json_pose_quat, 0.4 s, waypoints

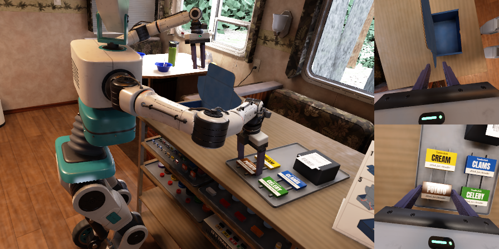R 506 -378 29, 22 1 -97, 4 -100 0, 97. L 568 194 255, 7 -25 -97, -99 -10 -5, 40. Base. Camera -179 -1020 628, 45 77 -45, 88 -46 11
{"right": {"position": [0.506, -0.378, 0.029], "rotation": [0.002, -0.994, -0.018, -0.112], "gripper": 0.097}, "left": {"position": [0.568, 0.194, 0.255], "rotation": [0.068, 0.733, -0.668, 0.112], "gripper": 0.040}, "base": [0.000, 0.000, 0.000]}

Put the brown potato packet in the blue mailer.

{"right": {"position": [0.506, -0.379, 0.029], "rotation": [0.002, -0.993, -0.018, -0.113], "gripper": 0.091}, "base": [0.000, 0.000, 0.001]}
